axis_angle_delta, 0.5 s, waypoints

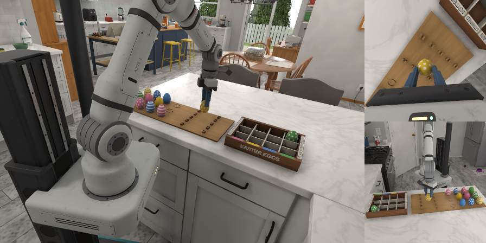R 315 451 100, -1 0 -100, 37 -93 0, 36. Base. Camera 322 -434 475, -11 87 -48, 99 15 6

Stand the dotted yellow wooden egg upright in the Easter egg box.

position: 19.6 -5.2 0.4; rotation: -0.06 -1.00 -0.05 0.4; gripper: 3.4
base: 0.0 0.0 0.0
